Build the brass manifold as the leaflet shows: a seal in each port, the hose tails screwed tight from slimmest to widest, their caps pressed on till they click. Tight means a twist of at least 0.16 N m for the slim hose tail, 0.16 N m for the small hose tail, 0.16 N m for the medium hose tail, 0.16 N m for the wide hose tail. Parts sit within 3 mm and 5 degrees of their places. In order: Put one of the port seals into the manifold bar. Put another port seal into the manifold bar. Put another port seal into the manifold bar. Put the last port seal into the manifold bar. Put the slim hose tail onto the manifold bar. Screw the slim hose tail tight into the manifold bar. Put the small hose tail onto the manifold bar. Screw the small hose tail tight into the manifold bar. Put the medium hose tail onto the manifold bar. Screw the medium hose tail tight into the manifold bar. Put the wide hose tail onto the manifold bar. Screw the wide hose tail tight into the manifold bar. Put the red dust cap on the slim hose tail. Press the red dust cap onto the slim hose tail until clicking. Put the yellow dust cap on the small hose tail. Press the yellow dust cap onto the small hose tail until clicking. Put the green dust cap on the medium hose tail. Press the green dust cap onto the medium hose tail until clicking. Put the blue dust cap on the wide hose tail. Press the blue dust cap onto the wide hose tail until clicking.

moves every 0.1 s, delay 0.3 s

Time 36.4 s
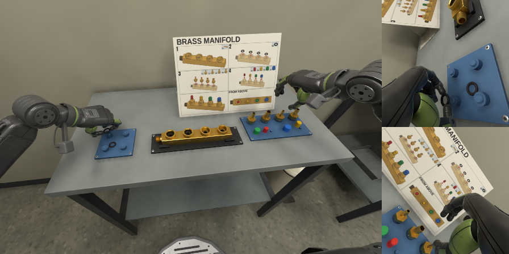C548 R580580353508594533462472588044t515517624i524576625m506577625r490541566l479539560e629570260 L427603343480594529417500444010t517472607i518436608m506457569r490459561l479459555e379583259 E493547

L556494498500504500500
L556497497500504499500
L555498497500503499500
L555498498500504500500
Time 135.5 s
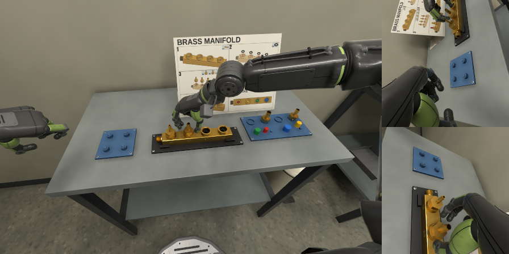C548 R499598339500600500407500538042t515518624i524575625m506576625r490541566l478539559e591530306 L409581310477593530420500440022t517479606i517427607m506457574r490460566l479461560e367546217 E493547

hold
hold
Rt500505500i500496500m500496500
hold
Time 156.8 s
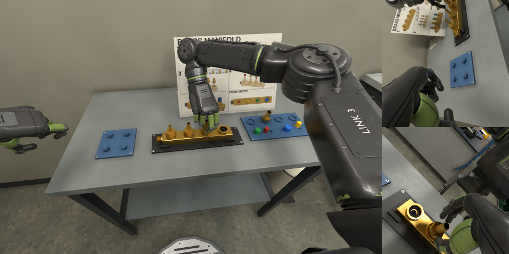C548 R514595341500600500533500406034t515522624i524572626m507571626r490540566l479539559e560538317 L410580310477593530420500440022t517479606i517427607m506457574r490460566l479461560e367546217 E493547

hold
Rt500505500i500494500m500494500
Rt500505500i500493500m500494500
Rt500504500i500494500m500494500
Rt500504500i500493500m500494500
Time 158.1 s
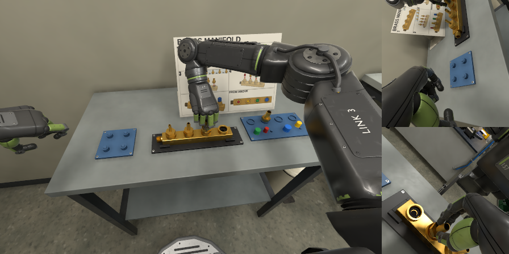C548 R515595340500600500533500406009t515534624i524557626m506558626r490540566l479539559e560538317 L409580310477593530420500440022t517479606i517427607m506457574r490460566l479461560e367546217 E493547

R500499499501526501500r500500497l501500498
R501499499500540501500t501511497i499493498m500494498r500500497l500500498e526501497
R501499499500550500500t501508497i498494498m500495498r500500497l500500498
R501499499500553500500l500500498e542498491
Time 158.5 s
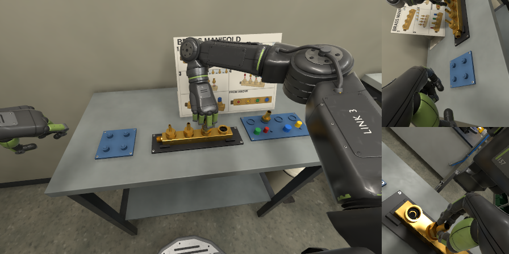C548 R515595340500600501515501401007t515535624i525557625m506556625r490540562l479540556e563539317 L409580310477593530420500440022t517479606i517427607m506457574r490460566l479461560e368546217 E493547

R501499499500555501500t502510497m500494497r500501497l500501498
R501499499500555501500t502509498m500495498l500501498e548493482
R501499499500555500500t503511497
R501499499500556500500t503512496i498494498m500494497r500501499l500501499e540484476
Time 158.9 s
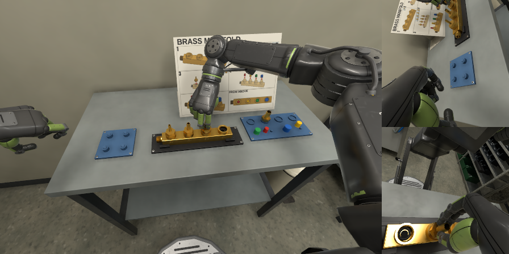C548 R515595341500600501441501419007t514534624i524556625m506556625r490540558l479540553e580538313 L409580310477593530420500440022t517479606i517427607m506457574r490460566l479461560e367546217 E493547

R501499499501554500500t503514496i498493498
R501499499501548501500r499501499e521474478
R500499499500544501500m499493497r499501499
R500499499500538500500t504514496
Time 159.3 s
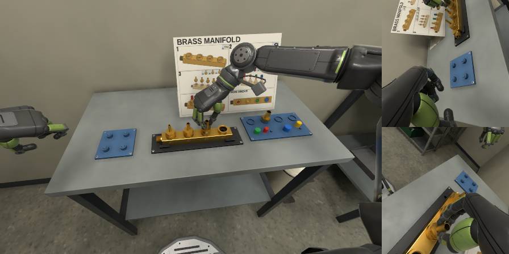C548 R515595341501600500401501487007t514534624i524556625m507557625r490541557l478542551e597532303 L409580310477593530420500440022t517479606i517427607m506457574r490460566l479461560e367546217 E493547

R500499499500529500500e487461488
R500500499500523500500
R500500499500521500500
R501500499500520499500e474467491
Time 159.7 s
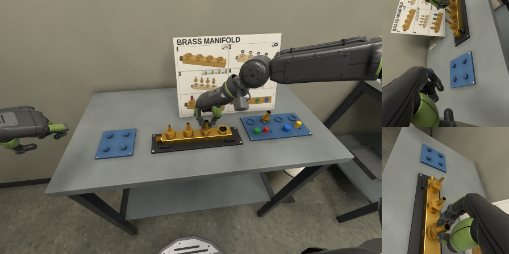C548 R515595341500600500409500541007t513534624i524555626m506556625r490542556l478542551e597517297 L409581310477593530420499440022t517479606i517427607m506457574r490460566l479461560e367546217 E493547

R501500499500520499500e482480494
R501500499500522499500e489490498
R501500499500524500500e496500503
R501500499500525500500e502509507
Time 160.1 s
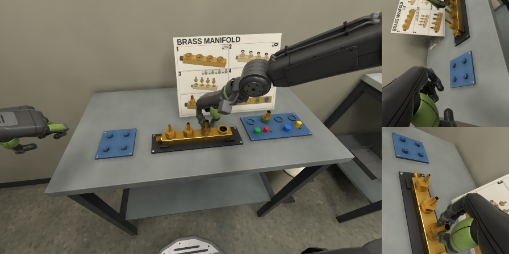C548 R515594341500600500425500566007t513534624i524555626m506556625r490542556l478542551e588504293 L409580310477593530420500440022t517479606i517427607m506457574r490460566l479461560e367546217 E493547

R501499499501525500500e504515510
R501499500501530499500e500519515
R501499500500542499500e490524523
R501499500500552500500
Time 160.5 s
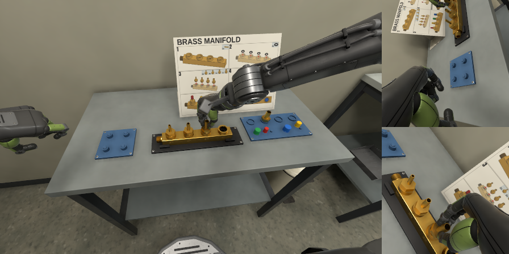C548 R515595341500600500453500588007t513535624i524556626m506557626r490542556l478542551e588506295 L409580310477593530420500440022t517479606i517427607m506457574r490460566l479461560e367546217 E493547

R501499500500556500500
R501499500500556499500t505513496i498492497r500501500
R501499500500556499500
R501499500500556499500
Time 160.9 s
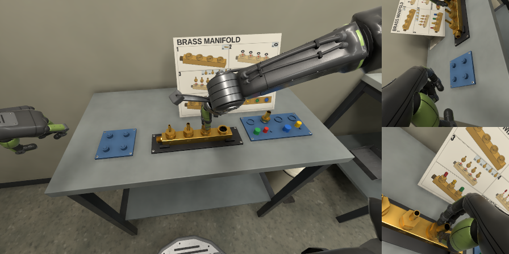C548 R514595341499600500521501598007t514534624i524556626m506556626r490542556l478542551e578512304 L409581310477593530420499440022t517479606i517427607m506457574r490460566l479461560e367546217 E493547

R501499500500556500500
R501499499499552500500
R501499499499542500500
R500499499499530499500
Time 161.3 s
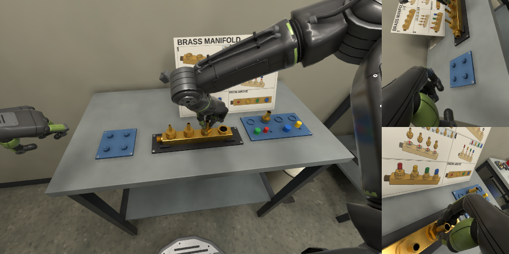C548 R515595341499600501586501551007t514534624i524556626m506556625r490543556l478542551e560515309 L409581310477593530420500440022t517479606i517427607m506457574r490460566l479461560e368546217 E493547

R500499499500515500500
hold
hold
Rt505512496i498493497m500495497
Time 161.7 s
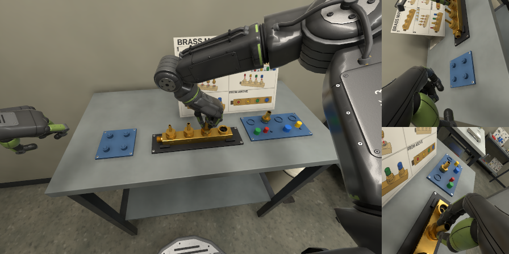C548 R515595340499600500600501508007t514534624i524556626m506556626r490543556l478542551e554519311 L410581310477593530420500440022t517479606i517427607m506457574r490460566l479461560e368546217 E493547

R501499499499499500500t503506498i499496498m500497498
Rt500501500i500499500m500499500
R501499499500493500500t500498500i500501500m500502500
R501499499500483500500t500496500i500504500m500504500
R501499499500470500500t500494500i500508500m500508500r500499502l500499501
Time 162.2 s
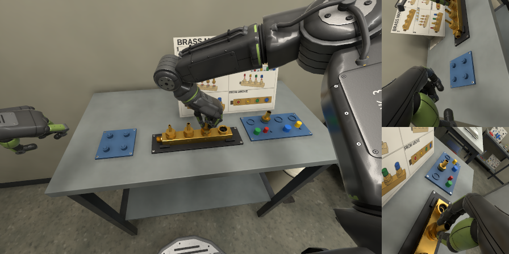C548 R514595340499600500600501508008t514534624i524556625m506557625r490543556l478542551e554519311 L409581310477593530420500440022t517479606i517427607m506457574r490460566l479461560e367546217 E493547

R501499500500457500500t500495500i500508499m500507500l501498503e521489493
R502499499500449500500t501499500i499505500m500504500r500498506l501497504
R502499499500446500500i499501500r500499504l501499505e538492491
R501499499500446501500m500499500
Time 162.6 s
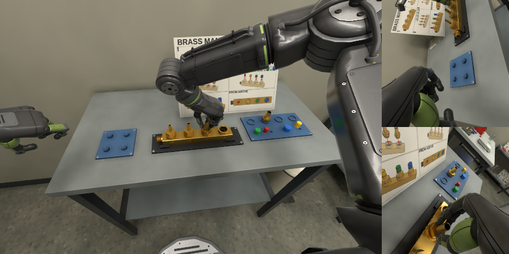C548 R515595340499600500591501540018t514529624i524562626m506563626r490542557l478541552e560516310 L409581310477593530420500440022t517479606i517427607m506457574r490460566l479461560e368546217 E493547

R501499499500446501500i500499500r500500502l500500503e548501488
R501500499500446501500r500500502
R501499499500446501500r500500502l500500502e550511484
R502499499500449500500r500500502
